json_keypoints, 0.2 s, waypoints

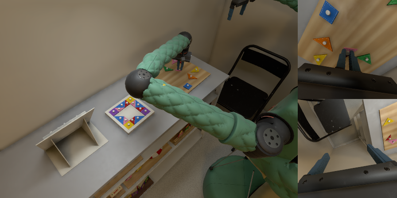R 698 -326 306, 0 0 -100, 0 100 0, 110. L 711 101 75, 1 0 -100, 80 61 1, 11. Camera 5 847 912, 54 -38 -75, -58 -81 -1
{"right": {"points": [698.1, -325.7, 426.3, 697.9, -390.7, 306.4, 697.9, -260.7, 306.3]}, "left": {"points": [710.3, 100.4, 194.8, 723.2, 110.0, 74.9, 698.6, 91.3, 74.8]}}

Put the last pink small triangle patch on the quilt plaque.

{"right": {"points": [698.2, -325.5, 426.3, 698.1, -390.7, 306.4, 698.1, -260.7, 306.2]}, "left": {"points": [702.3, 125.5, 193.8, 712.6, 136.5, 73.9, 692.9, 115.5, 73.7]}}
